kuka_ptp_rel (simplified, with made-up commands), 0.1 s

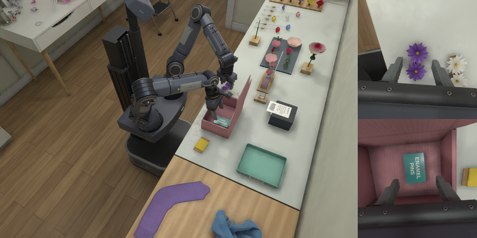R joints -15 24 28 96 -40 68 55, 447 -37 91, 28 0 -96, 0 -100 0, 72. L joints 29 18 51 109 -45 76 114, 401 223 32, 5 19 -98, 96 -27 0, 57. Torso joints 297. Base. Camera 668 -806 1117, -30 50 -81, 88 46 -4

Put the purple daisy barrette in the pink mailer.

R: PTP_REL {A1 2.19, A2 -3.15, A3 -0.22, A4 1.46, A5 1.41, A6 -0.13, A7 -2.58}
R: GRIP(104.5)
L: PTP_REL {A1 -0.06, A2 0.53, A3 -0.43, A4 0.33, A5 -0.53, A6 -0.57, A7 0.33}
